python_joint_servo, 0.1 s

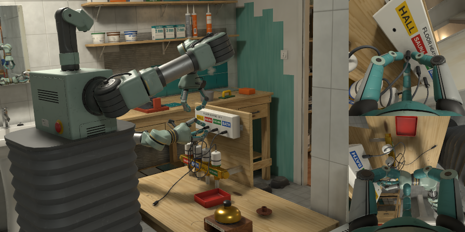R joints 114 30 -103 104 -102 103 81, 471 -122 349, 0 0 -100, -75 67 0, 33, tips 0 -24 132, 21 12 132, -21 12 133. L joints 47 14 -80 98 -17 -83 -70, 619 -35 230, 99 -16 1, -1 0 100, 20, tips 0 19 146, 15 -9 146, -15 -9 146. Torso joints 448. Base. Camera -637 -1254 662, 65 73 -20, 74 -67 -6
right.servo_j([1.988, 0.523, -1.790, 1.811, -1.787, 1.790, 1.405])
right.gripper.move(0.033)
right.move_thumb(0.000, -0.024, 0.132)
right.move_index(0.021, 0.012, 0.132)
right.move_middle(-0.021, 0.012, 0.133)
left.servo_j([0.821, 0.237, -1.395, 1.719, -0.293, -1.452, -1.219])
left.gripper.move(0.020)
left.move_thumb(0.000, 0.019, 0.146)
left.move_index(0.015, -0.009, 0.146)
left.move_middle(-0.015, -0.009, 0.146)
torso.move(0.448)
base.move(0.000, 0.000, 0.000)

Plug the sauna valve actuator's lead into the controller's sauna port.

right.servo_j([1.989, 0.523, -1.789, 1.813, -1.786, 1.790, 1.408])
right.move_thumb(0.000, -0.025, 0.132)
right.move_middle(-0.021, 0.013, 0.132)
left.servo_j([0.821, 0.238, -1.394, 1.721, -0.293, -1.453, -1.220])
left.gripper.move(0.030)
left.move_thumb(0.000, 0.022, 0.147)
left.move_index(0.023, -0.013, 0.147)
left.move_middle(-0.019, -0.011, 0.146)
